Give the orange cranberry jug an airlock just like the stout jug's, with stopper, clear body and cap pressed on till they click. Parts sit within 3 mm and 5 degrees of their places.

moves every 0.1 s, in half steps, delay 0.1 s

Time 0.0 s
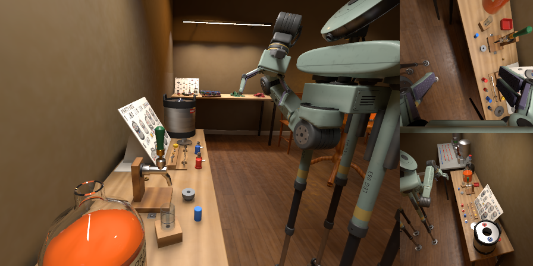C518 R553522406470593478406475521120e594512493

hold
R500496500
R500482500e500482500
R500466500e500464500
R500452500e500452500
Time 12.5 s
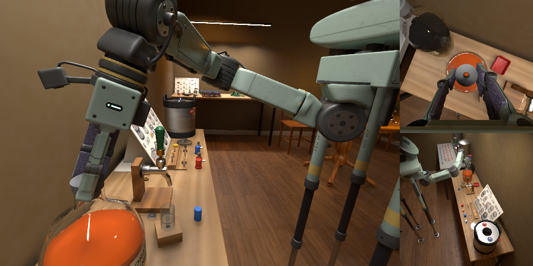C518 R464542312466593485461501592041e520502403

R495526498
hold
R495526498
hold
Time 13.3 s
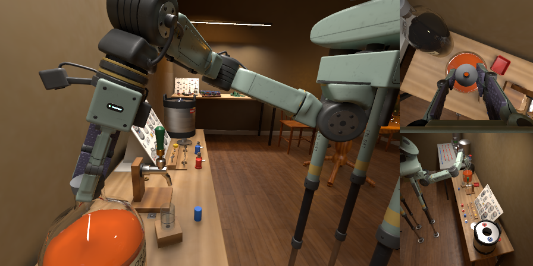C518 R464542312466593485461500592041e520503403

R500498500
hold
R500496500
hold
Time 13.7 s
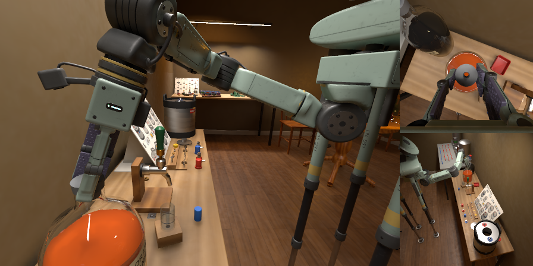C518 R464542312467593485461500592041e520502403

hold
R500498500
R500500500500500500519
hold
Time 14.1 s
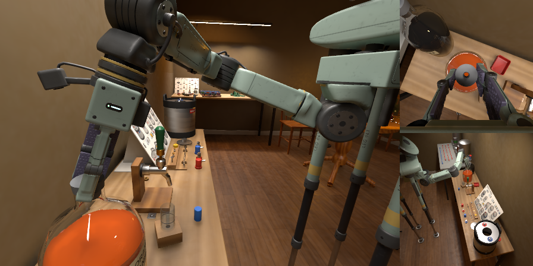C518 R464542312467593485461500592041e520502403

hold
R500502500
hold
hold
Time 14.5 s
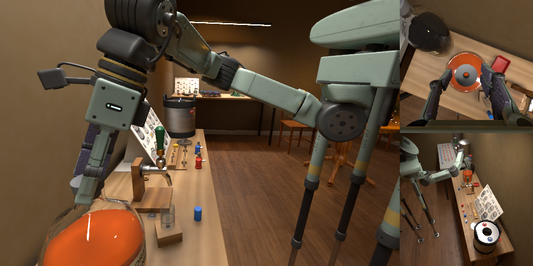C518 R464542312467593485461500592060e520502403

hold
hold
R512472505
R522448513
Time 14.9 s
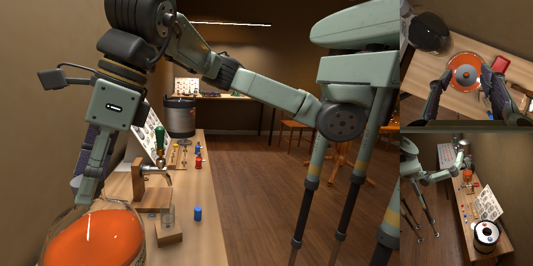C518 R465542313467593485461500592060e520502403

R539462536e516486539
R552498561500502500500
R552530575500504500500
R551550577500504500496
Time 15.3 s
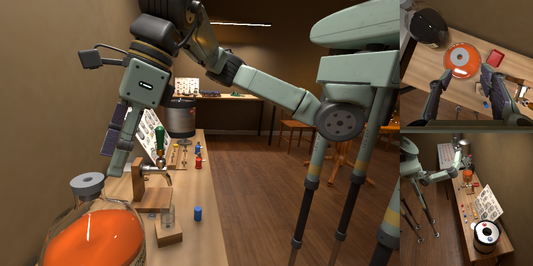C518 R473537322466593485462500592060e523500412

R551564577502504499500
R549570574501504497500
R545576571499504498500
R541580567500504500500
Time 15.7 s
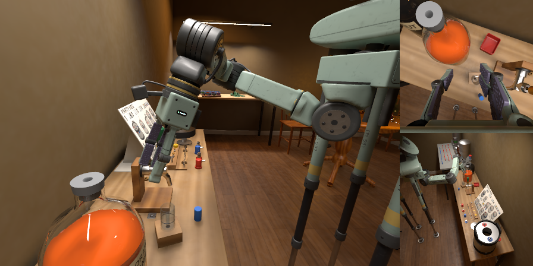C518 R484550338465593486464500593056e530504430

R538586557502504499500
R533590546501504497500
R517580529499504498500
R508568516
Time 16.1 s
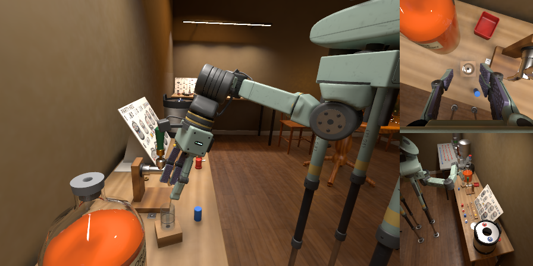C518 R491568349465593488467500594056e537513443

R503536505
R501512502
R500502500
hold
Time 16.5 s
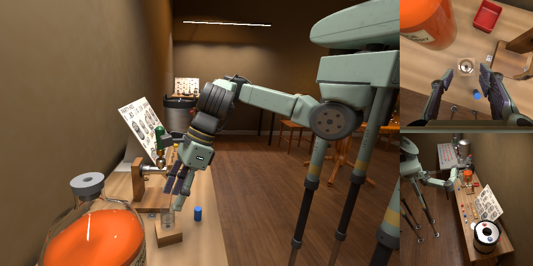C518 R492575350465593488468500595056e538517445

hold
hold
R495514498
R488530495
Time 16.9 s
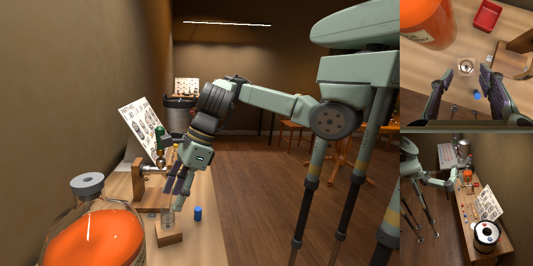C518 R491575350465593488468500595056e538517445

R483540493
R483542493
R484538495501500502500
R487532496
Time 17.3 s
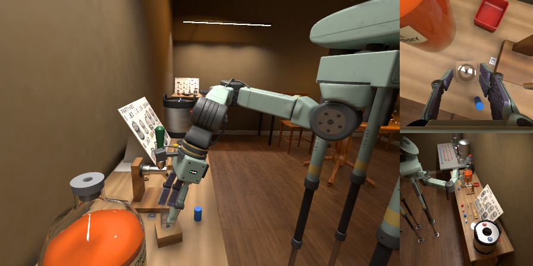C518 R488584349465593488468500595056e535521443

R492518497
hold
hold
hold
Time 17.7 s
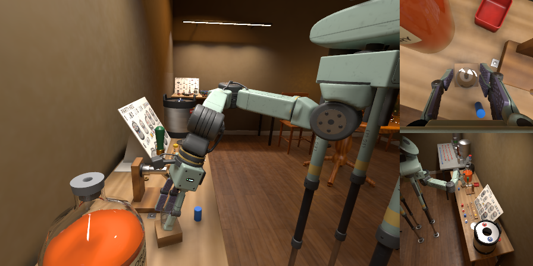C518 R486587348464593488468500595056e534523442

hold
R501500502500500500470
hold
hold
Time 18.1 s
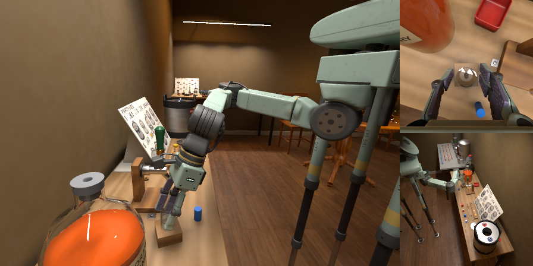C518 R487587349464593488468500595054e534523442

hold
hold
hold
hold
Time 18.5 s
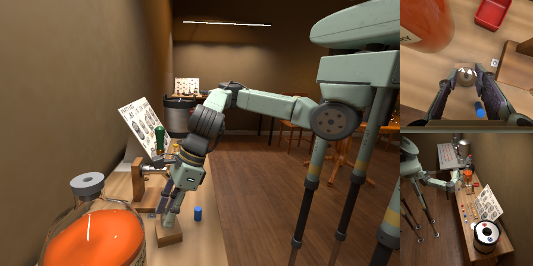C518 R487587349464593488468500595035e534523442

hold
hold
hold
R499484498
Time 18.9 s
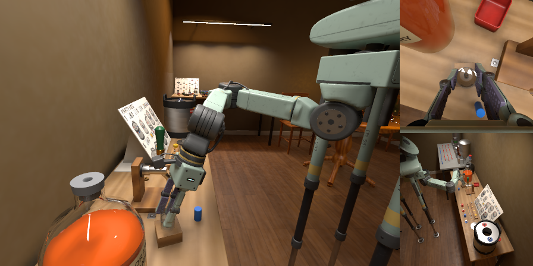C518 R487587349464593488468500595035e534523442

R499454498
R498426496
R495406489
R489396479
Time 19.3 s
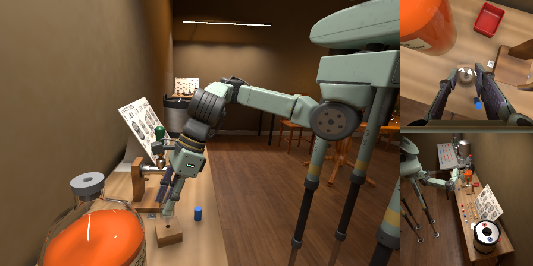C518 R486576348464593488468500595035e535519442

R484400468e484456463
R480402461e479458455
R477404455500502500500e478456448
R475406450
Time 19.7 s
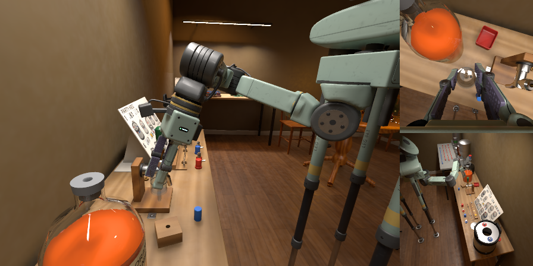C518 R483554341465593488468500595035e532509435

R473408447
R471412443
R468416442e473478426
R464420438e469492417
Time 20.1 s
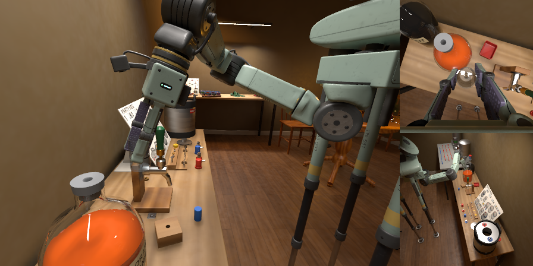C518 R477534329465593489469500595035e528499421

R462426434e475484412
R462448439
R465478448
R472502467
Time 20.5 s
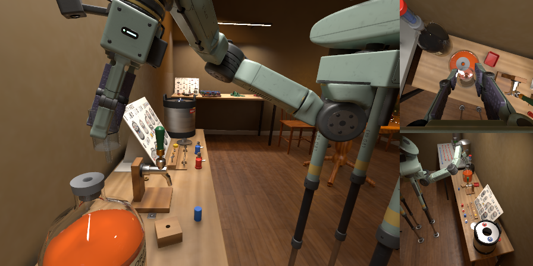C518 R469521316465593489468500595035e522495403

R484508486
hold
hold
hold
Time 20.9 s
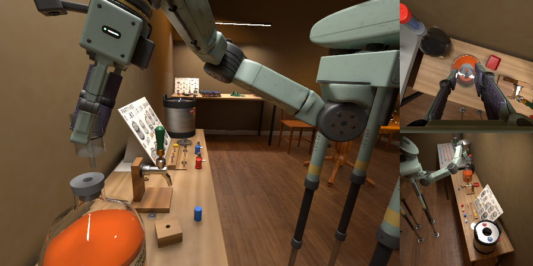C518 R466522313464593488469500595035e521496398

hold
hold
hold
R493504499
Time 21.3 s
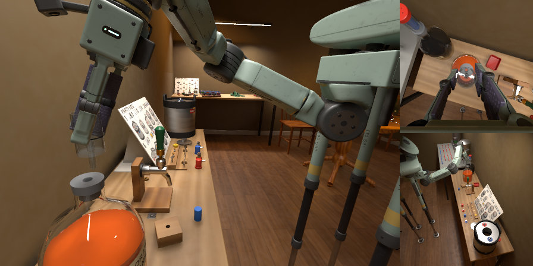C518 R466522313464593488469500595035e521496398

R487508496
R487510496
R492508497
R496508500
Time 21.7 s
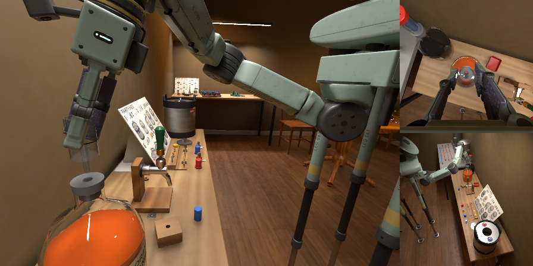C518 R464524312465593489469500595035e521496397

R500512500
R500518500
R500518500
hold
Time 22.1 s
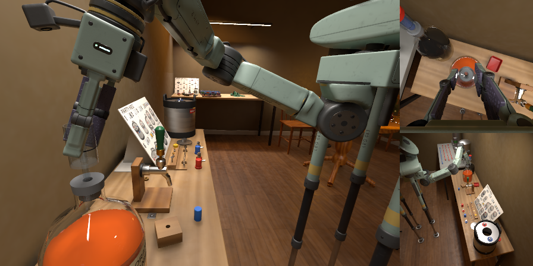C518 R464526312464593488469500595035e520498398

hold
hold
R500510500
R500520500
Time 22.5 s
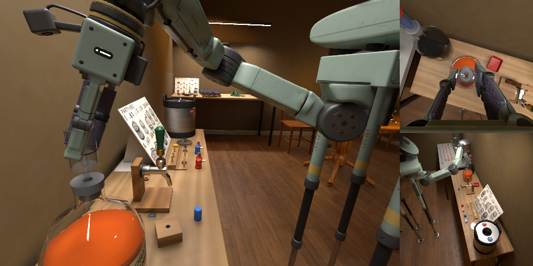C518 R464527312464593488469500595035e520498398

R500524500
R500520500
R500514500
R498510501
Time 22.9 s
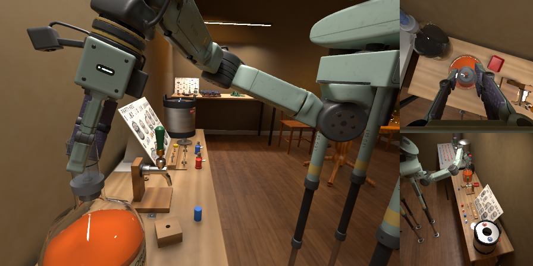C518 R464532312464593488468500595035e520500399

hold
hold
R497508499
R497512499
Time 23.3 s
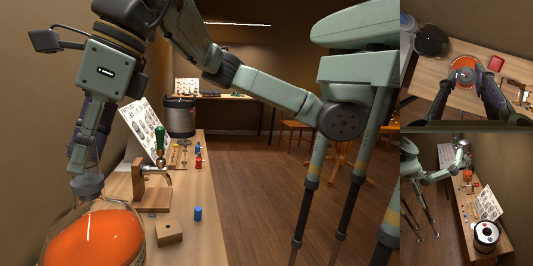C518 R464532312464593488468500595035e520500399

R497514499
R496518500
R495522498
R495524498
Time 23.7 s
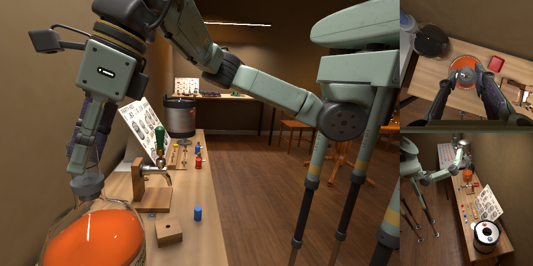C518 R464532312464593488468500595035e519501399

hold
hold
R495526498
R492528497
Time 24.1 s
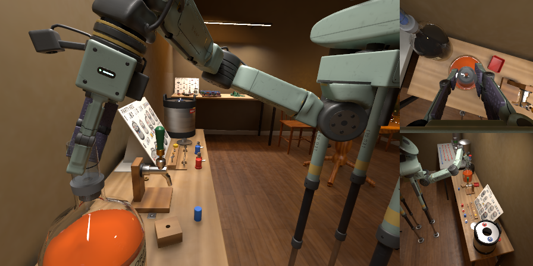C518 R464532312464592488469500595035e519501399

R492532497
hold
R492532497
hold
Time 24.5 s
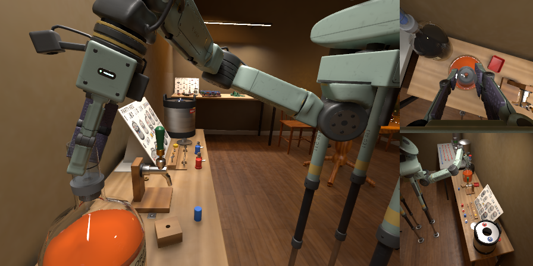C518 R464532312464592488469500595035e519501399

hold
R494526496
R495520498
R497512499
